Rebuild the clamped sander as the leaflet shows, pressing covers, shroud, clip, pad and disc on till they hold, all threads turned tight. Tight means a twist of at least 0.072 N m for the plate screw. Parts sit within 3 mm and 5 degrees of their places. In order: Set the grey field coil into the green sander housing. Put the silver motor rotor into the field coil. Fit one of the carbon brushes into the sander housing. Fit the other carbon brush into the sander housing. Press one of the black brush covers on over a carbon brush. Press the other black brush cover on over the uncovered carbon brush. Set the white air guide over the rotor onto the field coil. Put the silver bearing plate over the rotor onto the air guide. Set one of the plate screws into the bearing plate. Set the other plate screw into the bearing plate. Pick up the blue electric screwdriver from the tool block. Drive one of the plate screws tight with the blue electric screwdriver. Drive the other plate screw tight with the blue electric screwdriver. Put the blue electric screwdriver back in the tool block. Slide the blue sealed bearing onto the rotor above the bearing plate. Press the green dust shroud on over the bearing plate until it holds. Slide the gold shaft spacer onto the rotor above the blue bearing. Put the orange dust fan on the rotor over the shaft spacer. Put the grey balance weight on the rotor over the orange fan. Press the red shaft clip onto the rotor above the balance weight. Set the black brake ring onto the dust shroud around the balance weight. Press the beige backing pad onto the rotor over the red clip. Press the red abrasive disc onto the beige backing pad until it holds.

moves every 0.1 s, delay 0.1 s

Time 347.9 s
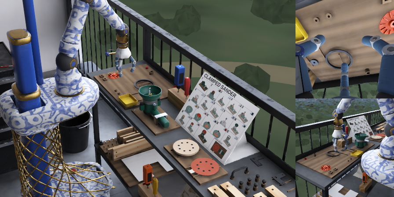C530 R463796845500600499529500596083t500448647i542524647m458524647e421674806

R474518548501499500500e497514533
R475518548
R476518547
R479515540
R484512530
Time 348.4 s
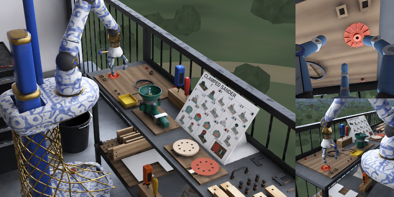C530 R450806870500600499528501596083t500450647i542525647m457525647e420682823

R492506516
hold
hold
hold
R500503499500504501500
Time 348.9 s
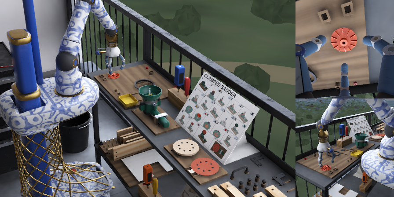C530 R446808876500600500528500596083t500450647i542525647m457525647e419685829

R500508498500508501500
R501514498501511500500
R500518498501510500500
R500518499500506500500
R500516499
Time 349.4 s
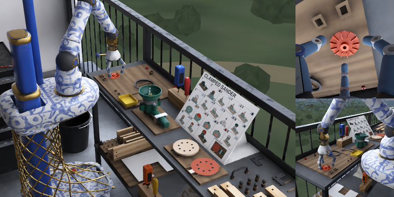C530 R446814875499600501541500591083t500450647i542525647m457525647e420688831

R500509500
R500503500
hold
Ri501500500
Rt500503499i498499500m503499500
Rt500505499i496497500m505498500
Rt500505500
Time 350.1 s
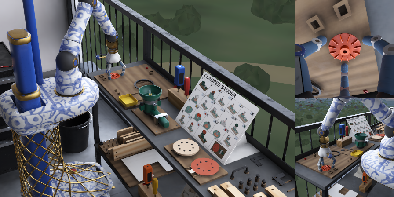C530 R447817875500600501542499591082t500451647i542524646m457524646e421690834

Rt500505500i496498500m505498500
Rt500505500i496498500m504498500
Rt500505500i496498500m504498500
Rt500505500i496498500m504498500
R500500499t500505500i496498500m504498500
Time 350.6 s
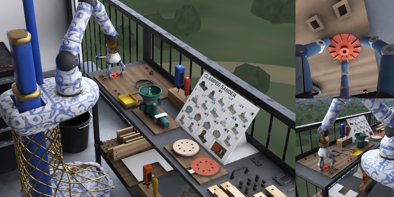C530 R447817875500600501542499591070t500459646i538522646m462522646e421690834

Rt500505500i496498500m504498500
Rt500505500i496498500m504498500
Rt500505500i496498500m504497500
Rt500505500i496498500m504497500
Rt500505500i496498500m504497500
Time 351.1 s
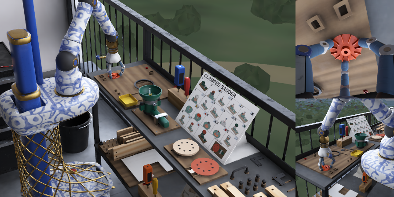C530 R447817875499600501542500591058t500467646i534520646m467520646e421690834

Rt500505500i496497500m504498500
Rt500504500i496497500m504498500
Rt500499500i496497500m504497500
Rt500503499i497498499m503497499
Rt500507498i493495498m507495498
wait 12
R502493496
R505484490
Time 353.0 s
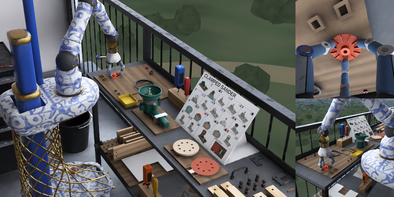C530 R447817875499600500542500591053t500469647i531518647m469518647e421690833

R511478479
R517477469
R521477460
R523477455
R524477453
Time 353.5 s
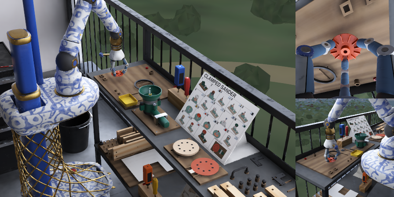C530 R454806860500600501542499591053t500469647i531518647m469518647e422681822

R525477453
R525477454
R524478454
R524478453499501501500
R525478453
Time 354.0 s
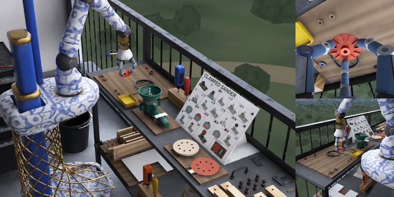C530 R467794836499600501542499591053t500469647i531518647m469518647e421673804

R526479453
R525480453
R525481452
R525482452
R526484451
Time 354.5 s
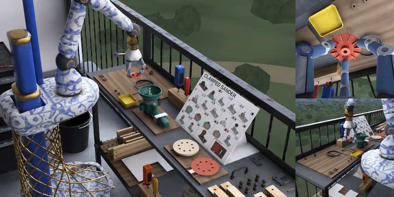C530 R481783811499600501542499591053t500469647i531518647m469518647e420670793

R526486451
R526488451
R526490451e514505496
R526492450
R526494452
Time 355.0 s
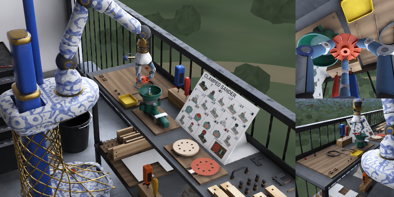C530 R494777785499600501542499591053t500469647i531518647m469518647e425671788

R521500460
R515506471
R508506485
hold
hold
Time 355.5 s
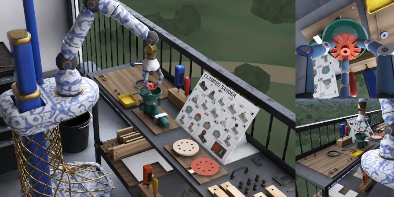C530 R503777770499600501542499591053t500469647i531518647m469518647e434675785

hold
hold
hold
R500502500
R500504499500500501500
R500505499
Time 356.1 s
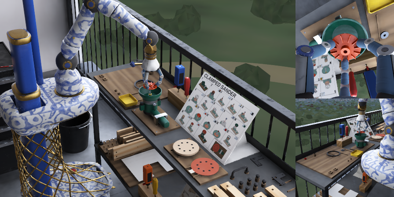C530 R503778770499600501542500591053t500469647i531518647m469518647e434675785

R500505500
R499506500
R500509500
R500515500
R500519500
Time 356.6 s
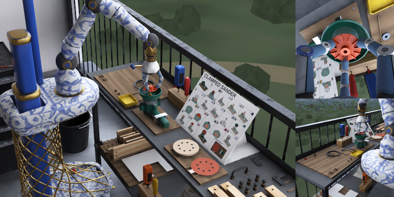C530 R503781770498600501542500591053t500469647i531518647m469518647e436676785

R500516500
R500511500
R500505500
hold
R500500500
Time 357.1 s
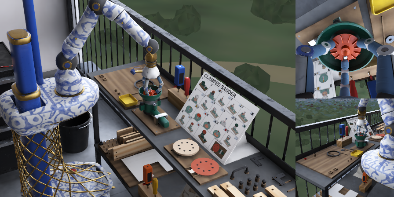C530 R503788770498600501542500591053t500469647i531518647m469518647e440678785

hold
hold
Rt500503499i495497499m505497499
Rt500497499i499499499m501499499
Rt500493500i502501500m498501500
Rt500493500m497501500
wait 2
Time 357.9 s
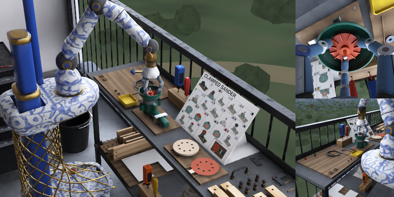C530 R503788770498600501542500591059t500463647i532519647m468519647e440678785

hold
R500499500
R500493500
R500485500
R500477500
R500474500
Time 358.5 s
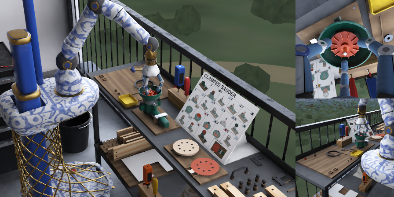C530 R503784770498600501542500591061t500462647i533519647m467519647e438677785

R500482500
hold
hold
R500500500
R499499502t500503500i497498500m502499500
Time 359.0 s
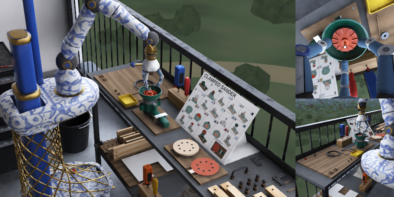C530 R503778770498600501542500591061t500462647i533519647m467519647e435676785

R494496514t500505500i496498500m504498500
R489493529m504498500
R484498543500501500500t500504499i495497499m505497499
R483507549t500501500i499499500m501499500
R488519550500502500500m501500500
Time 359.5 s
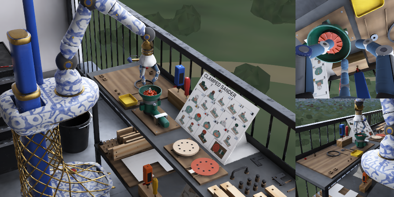C530 R498777783499600500543500590050t500467646i528516646m471516646e430673787

R496527549500503500500
R504535545501503500500
R509539540501503499500
R513542535500504499500
R516542532500504499500
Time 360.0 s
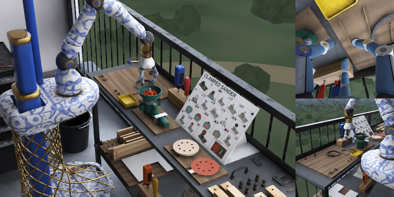C530 R498794806499600500548500588050t500467647i528516647m471517646e436678797

R515536526501503499500e524524523
R512528519501502499500e518519518
R507515510
R503505503
hold
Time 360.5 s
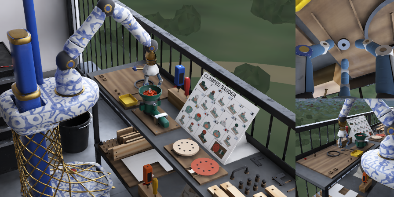C530 R504808817499600500551500586050t500467647i528516647m471517646e447688807

hold
R502512502
R503523503500501499500
R502525503
R500518501
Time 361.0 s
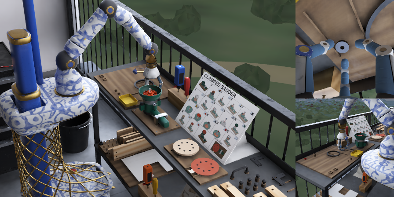C530 R504814818500600500552500585050t500467647i528516647m471517646e450691808

R500509499
hold
R500501500
R500501500i500501500
Rt500503500i498499500m502499500
Rt500505500i496498500m504498500
R500500500
Rt500505500i496498500m504497500
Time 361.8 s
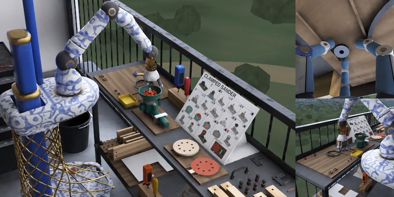C530 R504817818500600501552499585048t500469647i528516646m473516646e452693809

Rt500505500i496498500m504497500
Rt500505500i496498500
Rt500505500i496498500m504498500
Rt500503500i496498500m499500500
Rt500500499i496498500m499500500
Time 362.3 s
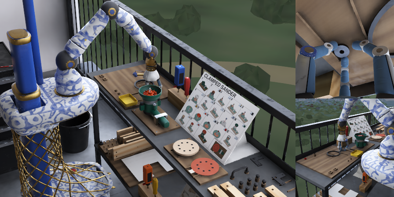C530 R504817818500600500552500585035t500475647i522513646m477513647e452693809

Ri496498500m499500500
Ri496498500
Ri496498500
Rt500499500i496498500
Ri496498500
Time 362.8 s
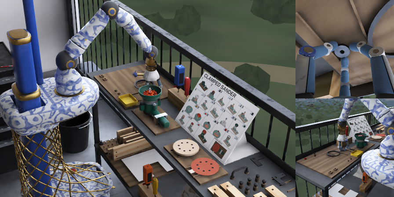C530 R504817818500600500552499585032t500475646i517510646m477513647e452693809

Ri496498500
Ri496498500
Ri498499500
Rt500503499i497498498m505498498
Rt500504499i495497497m506496498
Rt500504499
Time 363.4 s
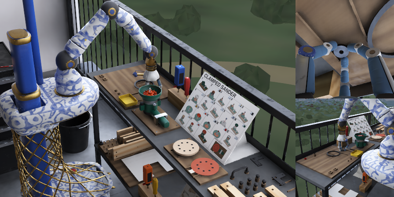C530 R504817818500600500552499585029t500474646i513507647m477513647e452693809

hold
hold
R499492498
R497484497
R495478494t500503499m505497498
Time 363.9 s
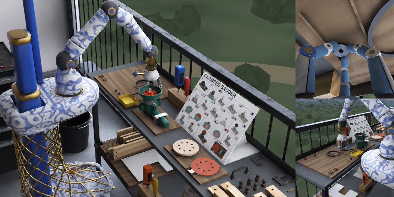C530 R504815817500600500552499585023t500476646i510506645m480511646e451693809

R493478492t500502499i498499499m503499499
R493478490t500499502i503501503m499501502
R495486494t500501502i500500503m501500502
Rt500502501
R500500500t500505500i496498500m504498500
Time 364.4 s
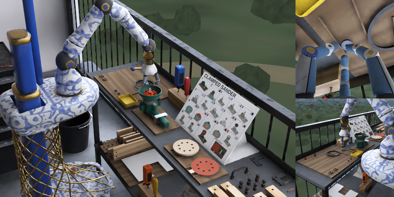C530 R501806814501600501552499585020t500478647i510505647m482510646e445686805

R500500500t500505500i495497500m504498500
Rt500505500i495497500m504498500
Rt500505500m504498500
Rt500505500m504498500
Rt500505500m504497500
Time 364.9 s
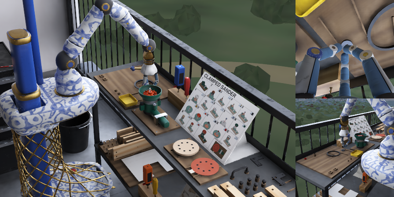C530 R501806814500600500552499585007t500485647i504502647m488507647e445686805

Rt500505500m504497500
Rt500505500m504497500
R503505501t500506500m505497500
R509513503t500506499m506497499
R512519504t500504498i496497498m504498498
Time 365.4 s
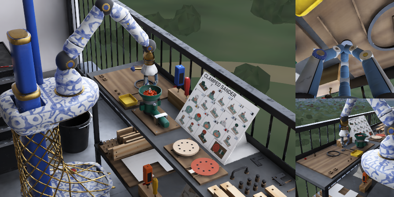C530 R502807814500600500552499585000t500491648i505503648m491505648e445686805

R509520503t500505497i494496496m507497496
R504515501t500505497
R501507500501500500500
R500501500m506497497
hold
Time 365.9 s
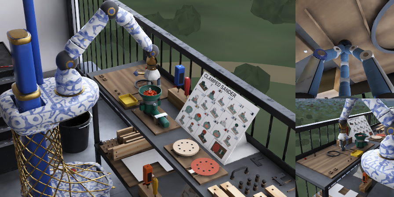C530 R505815815500600501552499585000t500492647i505504647m492504647e451692807

hold
R500500500
R500502500
R500503500
R500503500t500504498i495496497m505497497
R500500500
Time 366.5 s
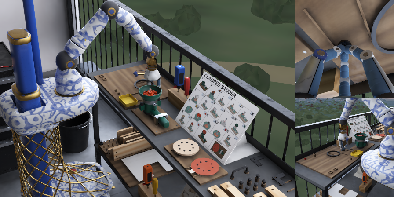C530 R505815815500600501552499585000t500492647i505503647m492504647e452692807

Ri495497497
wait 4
Rt500504498
R498500502i496497497m505497497
R497500505
R496500506t500503498
R496500506t500505497i494496496m506497496
R496501506
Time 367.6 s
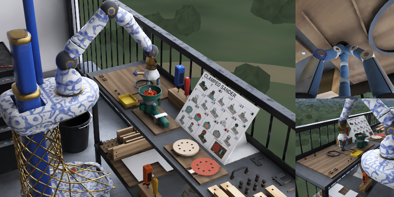C530 R504815817500600501552499585000t500492647i505504647m492503647e451692807

R496501505i493496496m507497496
Rm507497497
R499500501t500505498
hold
Rt500506498
R500498500i493495496
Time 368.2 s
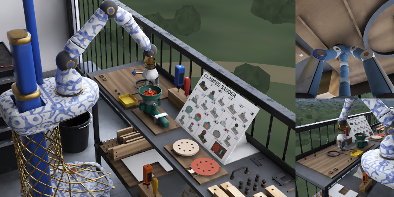C530 R503815819500600501552499585000t500492647i505504647m492503647e450692808

R500492500
R500486500
R500483500
R500486500
R500492500
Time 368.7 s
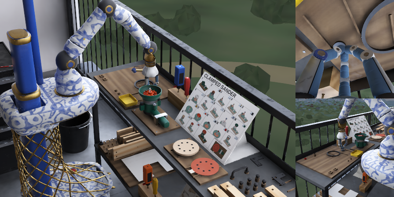C530 R503810819500600501552499585000t500493647i505504647m492504647e448689808

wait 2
Rt500504498i497497498m504498498
Rt500503499i498498499m505498498
Rt500516496i502502503m502499502
Rt500530490i501503504m497502505
Rt500535486i510509507m488506508
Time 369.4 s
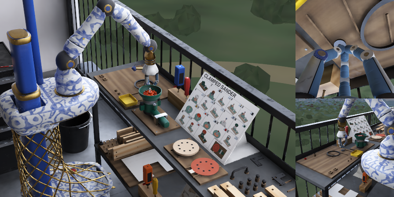C530 R503809819500600501552499585000t500494648i506505648m492505648e447688807

Ri504502504m495500504
Rt500518489m501497501
Rm502498500
Ri499499500m501499499
Rt500496503i498497492m503498492
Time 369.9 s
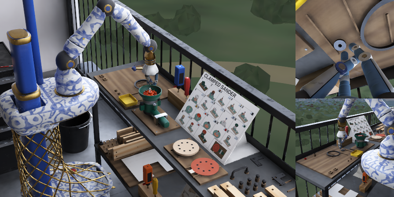C530 R503809819500600501552499585026t500529633i512512655m486507655e447688807

Rt500482510i496494475m503499474
Rt500473514i504498460m499502460
Rt500479509i509502466m494504466
Rm495505479
Rt500490504i502504487m499503487
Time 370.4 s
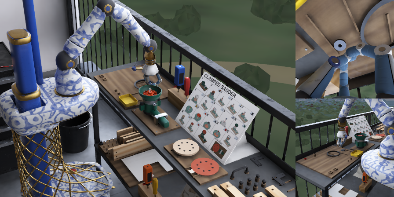C530 R503809819500600501552499585014t500514641i514506622m486506621e447688807

Rt500494502i503502494m497502495
hold
R502504496
R506511491
R507515490499500501500
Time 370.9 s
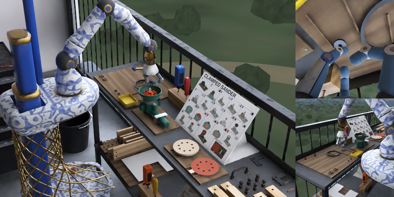C530 R503809818500600501552499585010t500501647i517510608m484509609e447689807

R505516494
R501511498500500500500
R500505499
hold
hold
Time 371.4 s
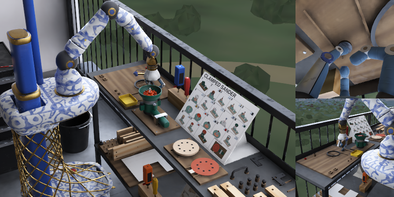C530 R505815816499600501552500585010t500500647i517510608m483509609e452693807

hold
R500500500
R500502500
R500503500
R500499500
hold
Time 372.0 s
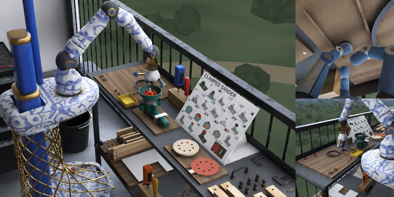C530 R505816815499600501552500585011t500501646i517510608m483509609e452693807

R500500500t500499500
hold
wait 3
R498500502
R497500505t500499501
R496500507
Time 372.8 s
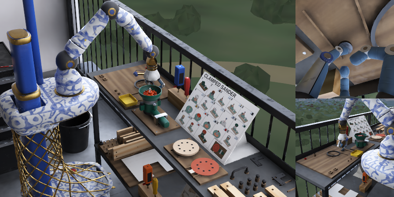C530 R505816816499600501552500585010t500500646i517510608m483509609e452693807

R495501507
R495501507
R496501506
R497501504
hold
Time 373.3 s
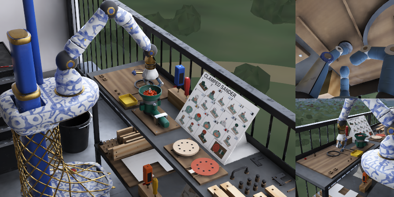C530 R503816819499600501552500585010t500500647i517510608m483509609e451692809

hold
hold
R500492500
R500484499
R500481499
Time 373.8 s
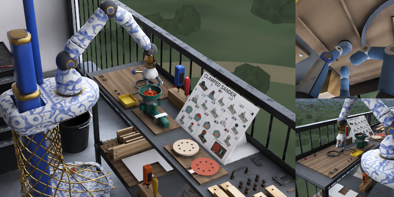C530 R502814820499600501552500585010t500500647i517510608m483509609e450691809

R500485500
R500491501
hold
hold
hold
R501508500
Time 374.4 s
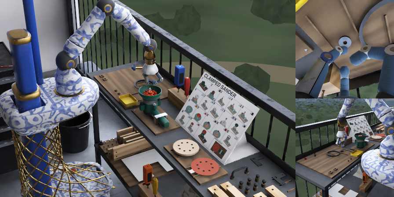C530 R502808820499600501552500585010t500500647i517510608m483509609e447688807

R501515500
R501517500
R500513500
R500508500
R500503500
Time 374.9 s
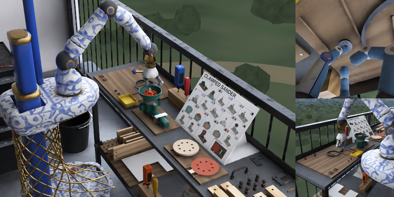C530 R502814820499600501552500585010t500500647i517510608m483509609e450692809

hold
Rt500500499
hold
R500501500
R500502500
R500503500t500500501
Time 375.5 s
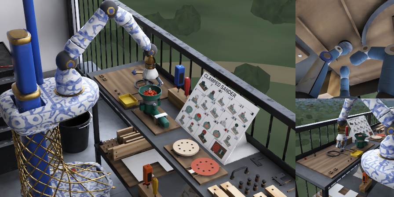C530 R502815820499600501552500585010t500500646i517510608m483509609e450692809

R500500500
hold
R500500500
hold
Rt500498501
hold
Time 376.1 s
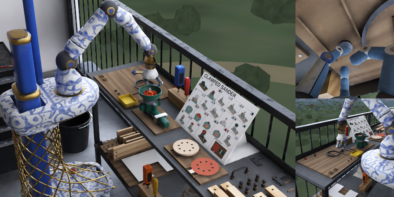C530 R502815820499600501552500585011t500501646i517510608m483509609e450692809

R501500500
R505500502
R508501504t500498501
R510501504
R510501504
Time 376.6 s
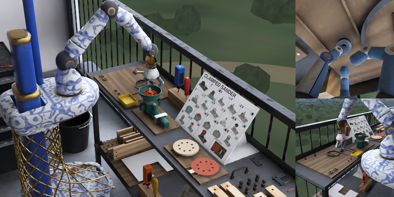C530 R504815820499600501552500585010t500500647i517510608m483509609e451693809

R511501505
R510501505t500499501
R510500504t500501500
R510499504
R510500504t500501499
